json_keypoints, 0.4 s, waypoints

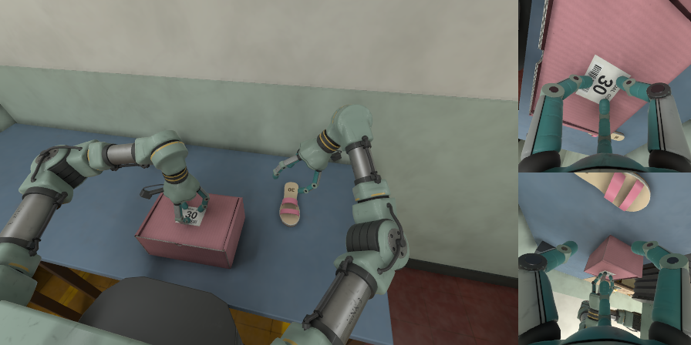R 589 -194 189, -7 56 -83, -100 -8 3, 87, tips 0 -52 146, 45 26 146, -44 25 146. L 449 79 128, 0 0 -100, 47 88 0, 40, tips 0 28 146, 25 -14 147, -23 -14 146. Base. Camera 81 -241 721, 68 19 -71, 23 -97 -4
{"right": {"points": [597.5, -261.3, 287.6, 642.2, -190.0, 186.8, 535.8, -198.3, 190.3], "thumb": [0.0, -51.7, 146.3], "index": [44.7, 25.8, 146.3], "middle": [-44.0, 25.3, 146.3]}, "left": {"points": [448.9, 78.2, 248.5, 462.6, 105.0, 128.5, 434.5, 52.3, 128.4], "thumb": [0.0, 27.9, 146.3], "index": [24.9, -14.4, 146.5], "middle": [-23.1, -13.7, 146.2]}, "base": [0.0, 0.0, 0.000]}

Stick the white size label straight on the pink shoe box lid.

{"right": {"points": [598.0, -260.9, 287.5, 642.9, -189.7, 186.6, 536.2, -198.0, 190.1], "thumb": [0.0, -51.8, 146.3], "index": [44.3, 26.0, 146.2], "middle": [-44.3, 25.4, 146.3]}, "left": {"points": [452.0, 104.4, 289.8, 469.2, 138.8, 169.8, 433.1, 70.9, 169.8], "thumb": [0.0, 36.6, 146.6], "index": [30.6, -17.7, 146.5], "middle": [-31.6, -17.9, 146.6]}, "base": [0.1, 0.1, 0.000]}
